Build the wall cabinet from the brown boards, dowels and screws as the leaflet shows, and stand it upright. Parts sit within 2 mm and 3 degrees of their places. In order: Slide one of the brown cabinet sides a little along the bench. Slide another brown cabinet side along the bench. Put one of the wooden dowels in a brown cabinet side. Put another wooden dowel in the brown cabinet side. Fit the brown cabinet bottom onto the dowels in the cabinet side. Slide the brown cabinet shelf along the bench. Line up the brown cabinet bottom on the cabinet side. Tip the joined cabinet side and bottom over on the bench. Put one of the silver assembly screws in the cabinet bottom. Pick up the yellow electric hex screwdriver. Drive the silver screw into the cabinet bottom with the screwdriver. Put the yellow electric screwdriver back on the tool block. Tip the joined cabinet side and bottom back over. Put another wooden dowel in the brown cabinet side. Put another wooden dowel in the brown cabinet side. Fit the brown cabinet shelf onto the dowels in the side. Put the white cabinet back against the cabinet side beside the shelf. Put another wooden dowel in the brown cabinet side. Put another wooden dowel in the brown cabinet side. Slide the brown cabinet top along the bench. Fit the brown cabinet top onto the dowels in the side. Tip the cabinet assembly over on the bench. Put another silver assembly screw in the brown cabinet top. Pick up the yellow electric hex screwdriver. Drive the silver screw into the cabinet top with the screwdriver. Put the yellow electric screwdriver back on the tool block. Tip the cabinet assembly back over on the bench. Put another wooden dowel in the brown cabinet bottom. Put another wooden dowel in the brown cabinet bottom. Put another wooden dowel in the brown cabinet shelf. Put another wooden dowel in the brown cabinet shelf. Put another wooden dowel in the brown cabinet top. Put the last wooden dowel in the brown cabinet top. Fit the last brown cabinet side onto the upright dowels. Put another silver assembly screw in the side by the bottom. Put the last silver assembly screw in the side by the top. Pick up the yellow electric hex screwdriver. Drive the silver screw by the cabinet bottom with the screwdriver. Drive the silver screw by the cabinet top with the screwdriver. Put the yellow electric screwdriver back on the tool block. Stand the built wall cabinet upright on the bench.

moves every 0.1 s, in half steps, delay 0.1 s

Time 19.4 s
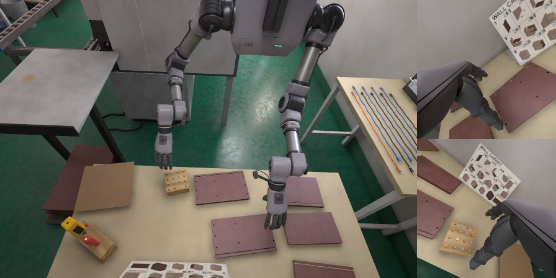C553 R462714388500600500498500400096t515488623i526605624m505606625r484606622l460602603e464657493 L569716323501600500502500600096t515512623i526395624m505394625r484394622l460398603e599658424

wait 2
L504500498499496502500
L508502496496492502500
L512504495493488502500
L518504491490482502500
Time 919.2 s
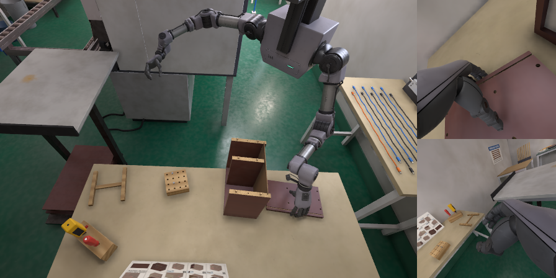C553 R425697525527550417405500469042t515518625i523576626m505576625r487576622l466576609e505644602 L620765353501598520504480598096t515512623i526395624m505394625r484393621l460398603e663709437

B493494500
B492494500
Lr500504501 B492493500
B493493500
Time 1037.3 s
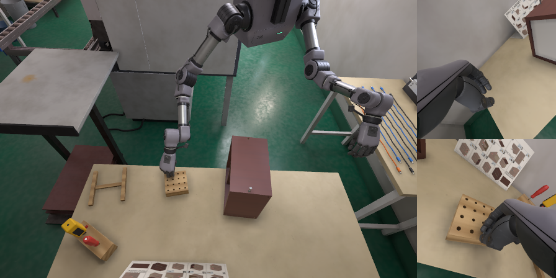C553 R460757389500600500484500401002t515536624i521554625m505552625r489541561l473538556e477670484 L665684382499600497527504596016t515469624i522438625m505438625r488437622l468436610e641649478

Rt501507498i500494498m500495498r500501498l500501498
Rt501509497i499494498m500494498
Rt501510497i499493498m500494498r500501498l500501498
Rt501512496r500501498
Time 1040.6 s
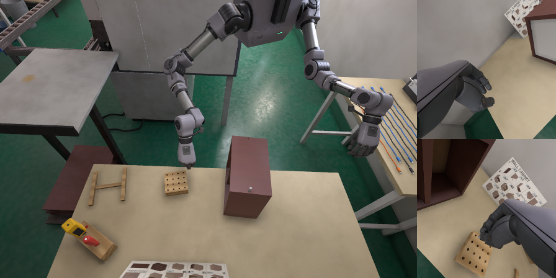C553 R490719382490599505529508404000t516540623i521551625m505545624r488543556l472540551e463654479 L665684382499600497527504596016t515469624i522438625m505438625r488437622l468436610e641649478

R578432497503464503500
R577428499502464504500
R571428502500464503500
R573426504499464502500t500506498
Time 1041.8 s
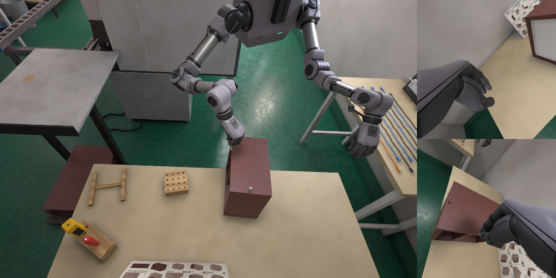C553 R536678389488599492589507455000t515541623i521550625m505544623r488543556l472540551e477659463 L665684382499600497527504596016t515469624i522438625m505438625r488437622l468436610e641649478

R565488550508464491500i499493498
R563498556509466492500
R559510560511468491500t501508497
R549520557512474492500
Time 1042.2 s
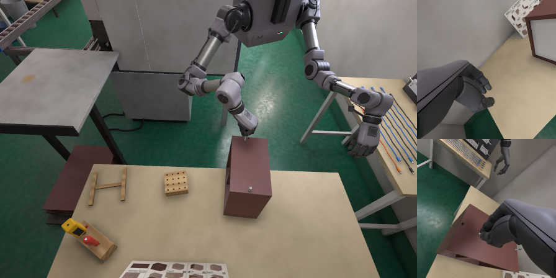C553 R550676400496600495598503480000t515541623i521549625m505544623r488543556l472540551e486666462 L665684382499600497527504596016t515469624i522438625m505438625r488437622l468436610e641649478

R529528537509484495500
R513528513t500506498i500495498m500499500
R502518501t500504499i500496498
hold
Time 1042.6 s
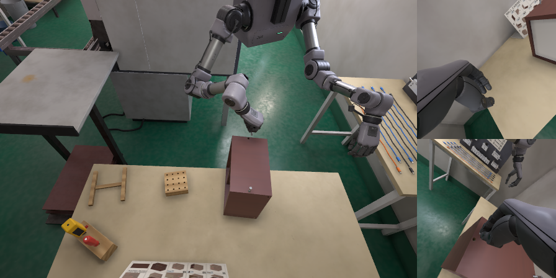C553 R556681406500600500599500490000t515541623i521549625m505544624r488543556l472540551e491671465 L665684382499600497527504596016t515469624i522438625m505438625r488437622l468436610e641649478

hold
hold
Rt501505498
Rt501506498
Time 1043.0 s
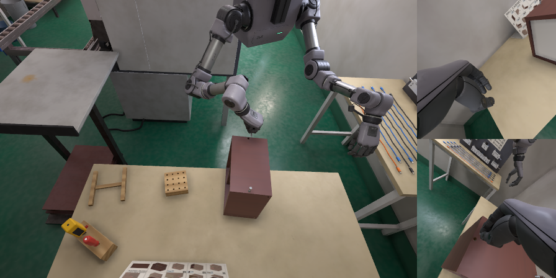C553 R556682406500600500599500490000t515541623i521550625m505544624r488543556l472540551e491671465 L665684382499600497527504596016t515469624i522438625m505438625r488437622l468436610e641649478

R501500498i500494498
hold
hold
Rm500498499
hold
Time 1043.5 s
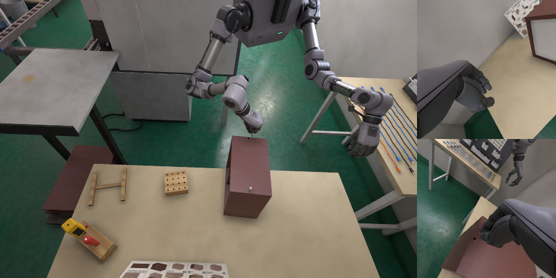C553 R556682406500600500599500490000t515541623i521550625m505544624r488543556l472540551e491671465 L665684382499600497527504596016t515469624i522438625m505438625r488437622l468436610e641649478

hold
R500502500502500504500
R500504500502500510500
R503504500504500514500
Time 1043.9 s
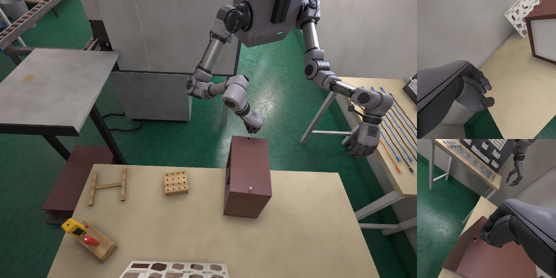C553 R556682406498600501599502490000t515541623i521550625m505544623r488543556l472540551e494672464 L665684382499600497527504596016t515469624i522438625m505438625r488437622l468436610e641649478

R503506500506500518500t501507498
R501508498505500519500i499494498m500498499
R501506498505500519500t501508497
R500504500i499493497
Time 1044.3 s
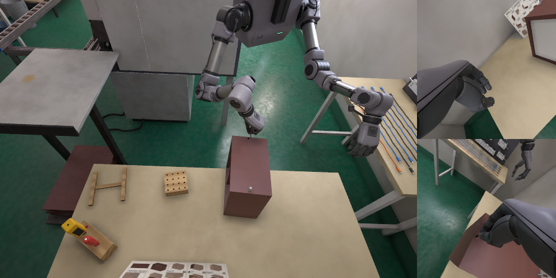C553 R555683406485599504598515490000t515541624i521550626m505544624r488543556l472540551e509677462 L665684382499600497527504596016t515469624i522438625m505438625r488437622l468436610e641649478

R500502500500500506500t500509497m500497498
Rt500507498i500495498m500498499
R500500500
hold
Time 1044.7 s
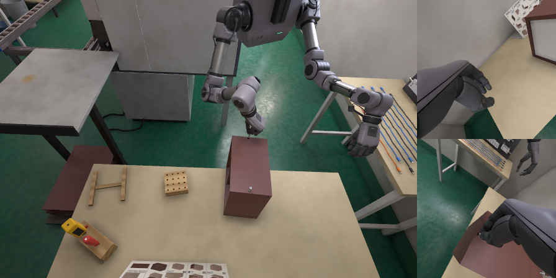C553 R555684406481598505598519490000t516541623i521550625m505543623r488543556l472540551e511677462 L665684382499600497527504596016t515469624i522438625m505438625r488437622l468436610e641649478

hold
R500500500501502498500
R500502500500506497500
R499504502498508496500
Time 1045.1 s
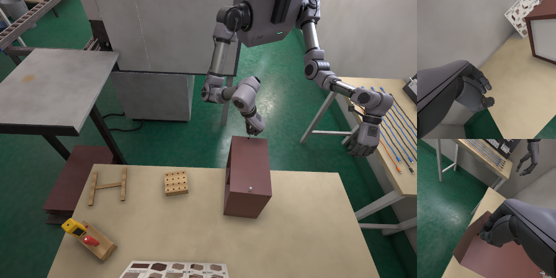C553 R555684406482598506598519489000t515541624i521550625m505543623r488543556l472540551e510677463 L665684382499600497527504596016t515469624i522438625m505438625r488437622l468436610e641649478

R499504502498510496500
R497504500500508497500
R498506499500506497500
R500508500498504499500i499493498
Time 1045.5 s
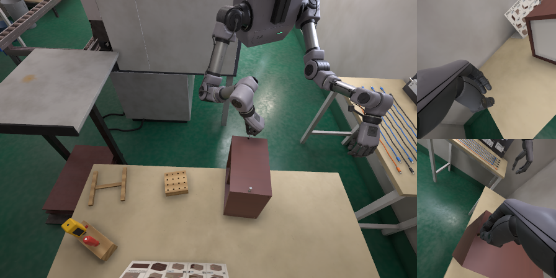C553 R555685406484599506597516483000t515541624i521550625m505543623r488543556l472540551e507677464 L665684382499600497527504596016t515469624i522438625m505438625r488437622l468436610e641649478

R502508501
R502508501
R500508500
R498508499t500506498m500500501
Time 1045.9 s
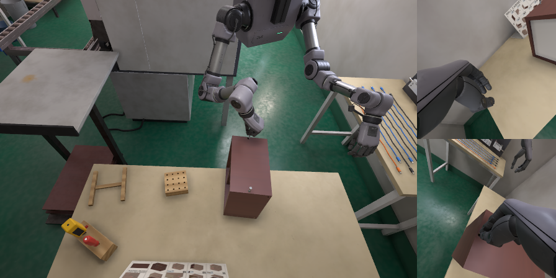C553 R555686406485599505597516481000t516541624i520548625m505542623r488543556l472540551e507678466 L665684382499600497527504596016t515469624i522438625m505438625r488437622l468436610e641649478

R499508502t500508497m500500501
R499508502t501509497i500496498m500501500
Rt501511496i500496498m500500499
Rm500501500
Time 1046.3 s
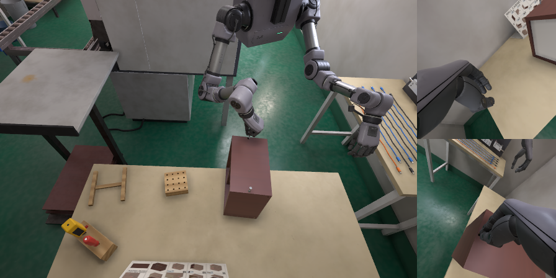C553 R555687406485599505597516482000t515539624i520546624m505540622r488543556l472540551e507678466 L665684382499600497527504596016t515469624i522438625m505438625r488437622l468436610e641649478

Rm500501501
hold
hold
R500502500
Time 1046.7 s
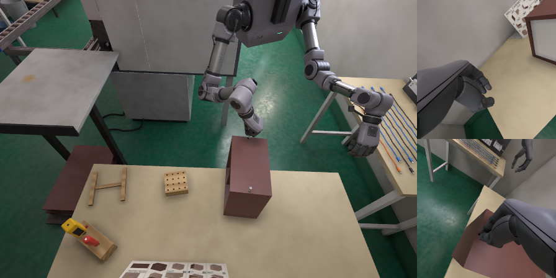C553 R555687406485599505597516482000t515538624i520545624m505540622r488543556l472540551e507678466 L665684382499600497527504596016t515469624i522438625m505438625r488437622l468436610e641649478

R500500500
R500498500
R500496500
R500494500
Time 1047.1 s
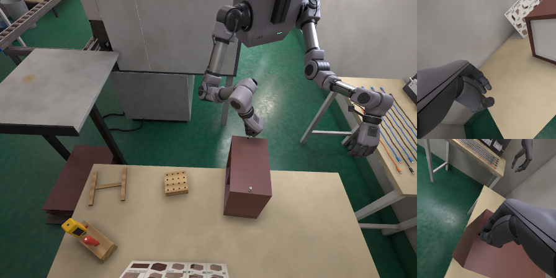C553 R555687406485599505597516482000t515540624i520546624m505541622r488543556l472540551e507678465 L665684382499600497527504596016t515469624i522438625m505438625r488437622l468436610e641649478

R500492500
R500492500
hold
hold
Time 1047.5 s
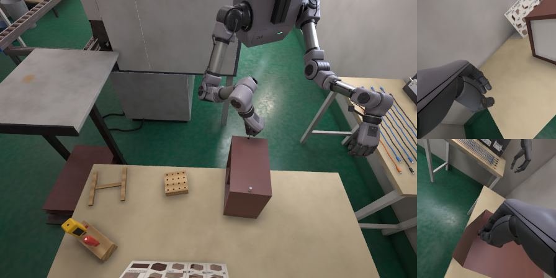C553 R555685406485599505597516482000t515540624i520546624m505542623r488543556l472540551e507678465 L665684382499600497527504596016t515469624i522438625m505438625r488437622l468436610e641649478

hold
hold
R498500499
R497500497
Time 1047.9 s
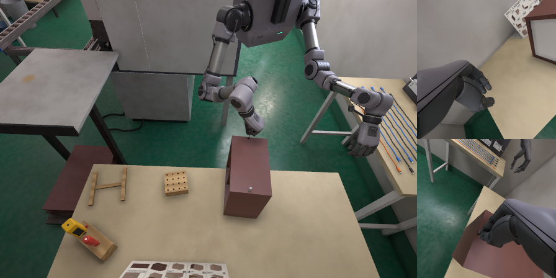C553 R555685406485599505597516482000t515540624i520546624m505542623r488543556l472540551e507677465 L665684382499600497527504596016t515469624i522438625m505438625r488437622l468436610e641649478

R494500498
R493500496
R493502496
R495502496
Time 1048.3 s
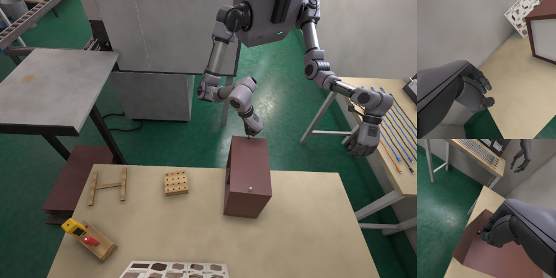C553 R554685406485599505597516482000t515540624i520546624m505543623r488543556l472540551e504677464 L665684382499600497527504596016t515469624i522438625m505438625r488437622l468436610e641649478

R497504497
hold
R500502500
hold
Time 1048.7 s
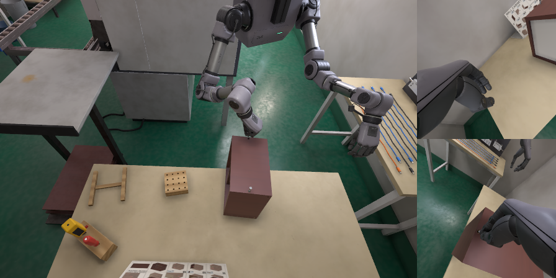C553 R553686405485599505597516482000t515540624i520546624m505543623r488543556l472540551e504676464 L665684382499600497527504596016t515469624i522438625m505438625r488437622l468436610e641649478

hold
hold
R500502500
R500504500
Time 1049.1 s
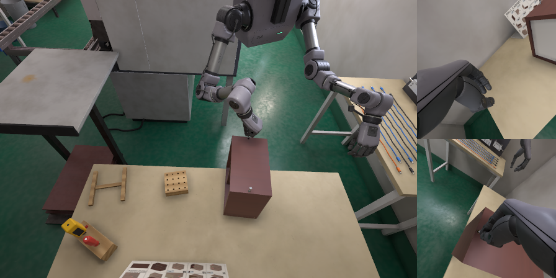C553 R553686405485599505597516482000t515540624i520546624m505543623r488543556l472540551e504677465 L665684382499600497527504596016t515469624i522438625m505438625r488437622l468436610e641649478

R500506500
R500506500
R502506501
R502506501
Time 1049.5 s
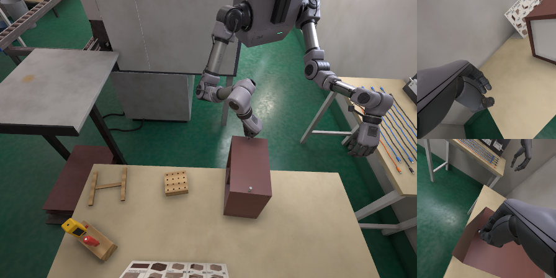C553 R553687405485599505597516482000t515541624i520546624m505543623r488543556l472540551e504677465 L665684382499600497527504596016t515469624i522438625m505438625r488437622l468436610e641649478

R501506498
hold
hold
hold
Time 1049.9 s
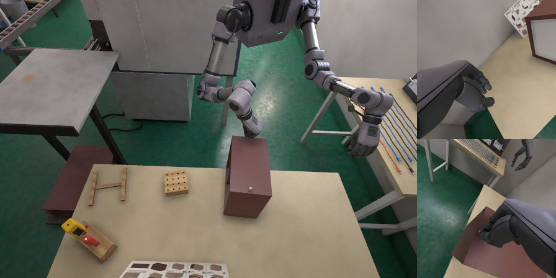C553 R554688405485599505597516482000t515541624i520546624m505543624r488543556l472540551e505677466 L665684382499600497527504596016t515469624i522438625m505438625r488437622l468436610e641649478

hold
R502502501
hold
R503504503
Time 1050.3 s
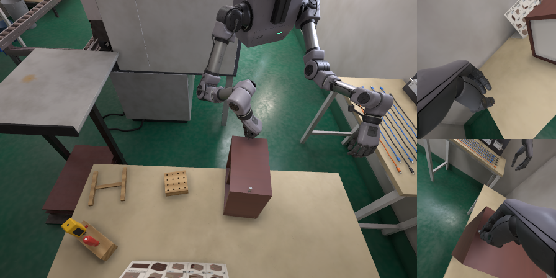C553 R554688405485599505597516481000t515541624i520546624m505543624r488543556l472540551e505678466 L665684382499600497527504596016t515469624i522438625m505438625r488437622l468436610e641649478

R504504501
R506504502
R507504504
R506504502
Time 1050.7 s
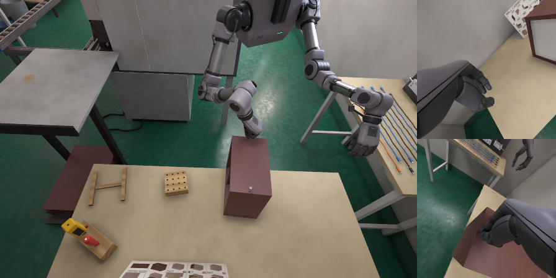C553 R555689406485599505597516482000t515541624i520545624m505544624r488543556l472540551e507679467 L665684382499600497527504596016t515469624i522438625m505438625r488437622l468436610e641649478

R504504501
R502504501
R502504501t501507498i500501500m500503500
Rt501510497i500496499m500497499
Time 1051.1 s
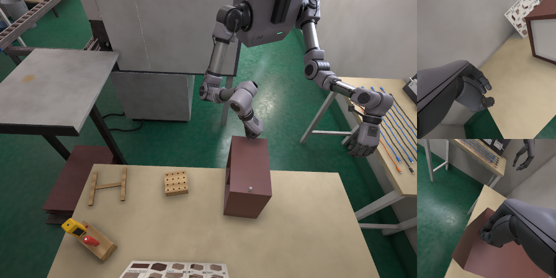C553 R555690406485599505597516482000t515540624i520546624m505544624r488543556l472540551e508679467 L665684382499600497527504596016t515469624i522438625m505438625r488437622l468436610e641649478

R502502501t501508497i500500499m500502499r500500501
Rt502507498i500499499l500500501
Rt502510497i499494498m500495498
Rr500500499l500501500
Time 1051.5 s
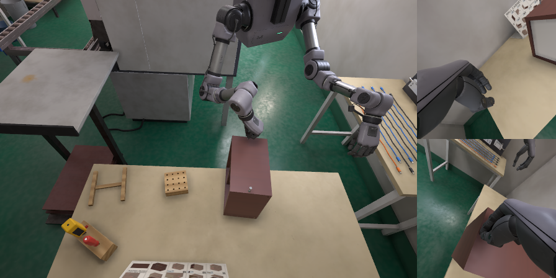C553 R555690406485599505597516481000t514542624i521549625m505547624r488543557l472540552e509679467 L665684382499600497527504596016t515469624i522438625m505438625r488437622l468436610e641649478

Rm500494498l500500499
hold
hold
Rt501506498i500495498m500497499r500501499l500501499
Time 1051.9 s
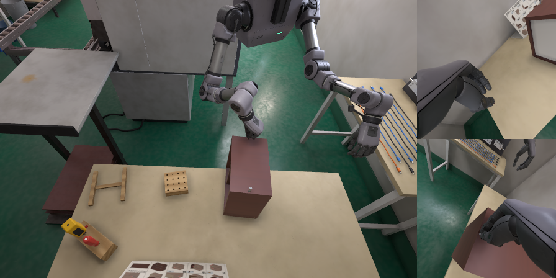C553 R555690406485599505597516482000t514541624i521549625m505545625r488543556l472540551e509679467 L665684382499600497527504596016t515469624i522438625m505438625r488437622l468436610e641649478

Rt501502499i500497499m500499500r500500501l500500501
Rr500499503l500499502
Rt500502499i500498499m500500499r500499504l500498503
Rr500499503l500499503
hold
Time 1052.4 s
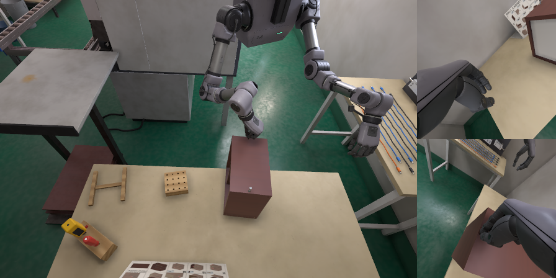C553 R555690406485599505597516481000t514539624i521548625m505545625r488542559l473539553e509679467 L665684382499600497527504596016t515469624i522438625m505438625r488437622l468436610e641649478

Rt500502499i500502500m500504501r500499502l500500502
hold
hold
Ri500502500
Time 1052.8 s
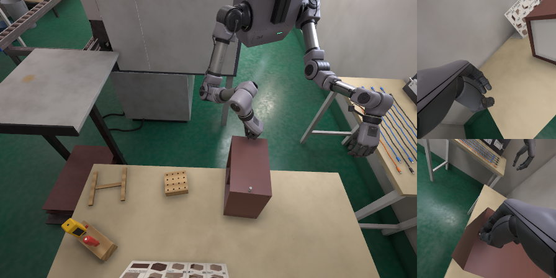C553 R555690406485599505597516481000t514539624i521548625m505547624r489541561l473539555e509679467 L665684382499600497527504596016t515469624i522438625m505438625r488437622l468436610e641649478

Ri500502500
R502502501i500502500m500502500
R502504501i500502500
R502506501i500503500
R502508501i500503500
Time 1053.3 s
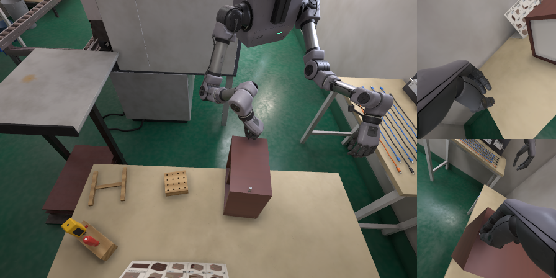C553 R555690406485599505597516481000t514539624i520548625m505547624r489541561l473539555e509679467 L665684382499600496527504596016t515469624i522438625m505438625r488437622l468436610e641649478

R502510501
hold
hold
Rt500502499i500505501
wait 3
R502500501500500500500
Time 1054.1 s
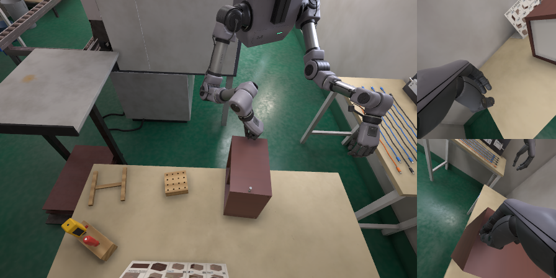C553 R556690406485599505597516481000t513537624i520547624m505547623r489541561l473539555e509680468 L665684382499600497527504596016t515469624i522438625m505438625r488437622l468436610e641649478

hold
Rm500502501
hold
R502500501m500501501
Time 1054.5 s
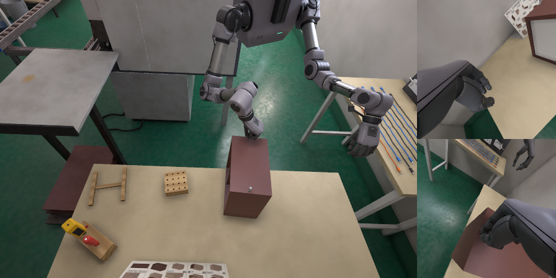C553 R556690406485599504597516481000t513538624i520547625m505548624r489541561l473539555e509680468 L665684382499600497527504596016t515469624i522438625m505438625r488437622l468436610e641649478

hold
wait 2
Ri500505501
Rt500498499i501512502m500505501r500500501l500499501
Rt500490500i502518502m500514502r500499503l500499503
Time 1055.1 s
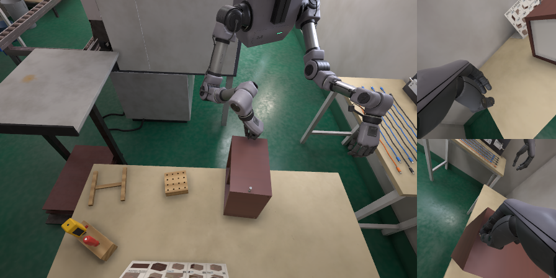C553 R556690406485599504597516481000t513538623i520548625m505548624r489541561l473539555e509680468 L665684382499600497527504596016t515469624i522438625m505438625r488437622l468436610e641649478

Rt500485500i502524502m500519501r500499505l500499504
Rt501488501i502523501m500519502
Ri502521500m500517502
Rt501499500i502517500m500514501
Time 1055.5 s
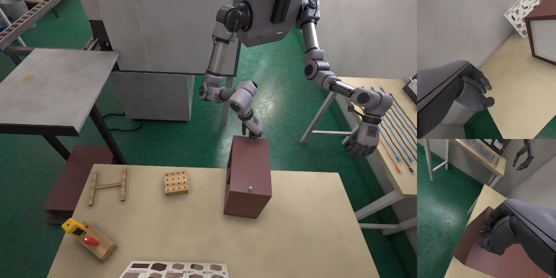C553 R555690406485599505597516481023t514524624i522561624m505563624r489540566l473538559e509679467 L664684382499600497527504596016t515469624i522438625m505438625r488437622l468436610e641649478

Ri501515500m500512501
Rt500501500i501512501m500509502
R504504495i501511502m500508503
Ri501511503
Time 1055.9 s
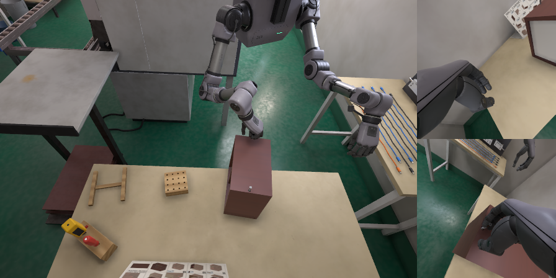C553 R555690406485599505597516482029t514524624i522568623m505570624r489540566l473538559e508679467 L664684382499600497527504596016t515469624i522438625m505438625r488437622l468436610e641649478

Rm500507503
Rt501501501i501510503m500507504
hold
Ri501512503m500498500
Ri501513503m500493498
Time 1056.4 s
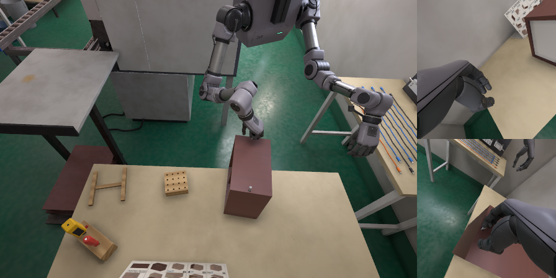C553 R556690406485599505597515482031t515525625i522566624m505576628r489540566l473538559e508679467 L665684382499600497527504596016t515469624i522438625m505438625r488437622l468436610e641649478

Ri501514503m500493498
hold
Ri501515502m500496499
Rt500499499i502517502m500498499
R498508499t500498500i502519502m500499499
